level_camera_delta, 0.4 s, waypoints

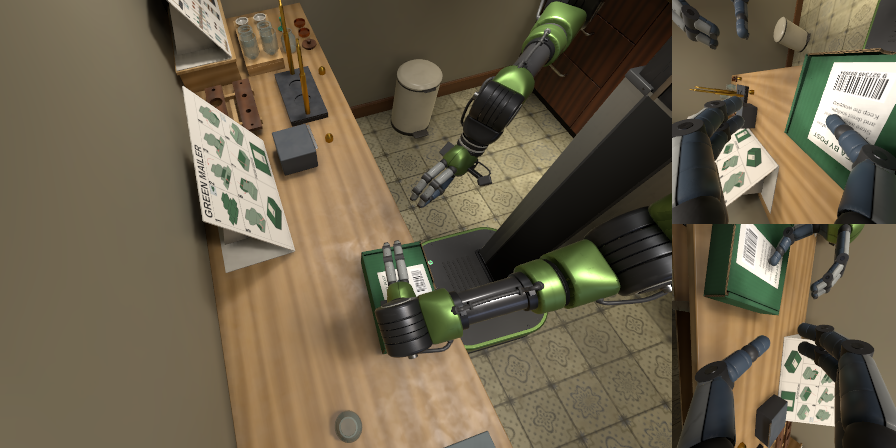R 171 650 409, -66 53 -53, -41 -85 -33, 30, tips 0 -24 146, 12 23 147, -12 23 147. L 107 701 270, 3 48 88, 24 85 -47, 92, tips 0 57 145, 12 -53 147, -12 -53 147. Base. Camera 1619, -3 88 47, 100 4 0

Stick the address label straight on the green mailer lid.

R501500500500500500501t500500500i500501500m500499500 L525504504500500500498t500498500i500500500m500499500 B500500500
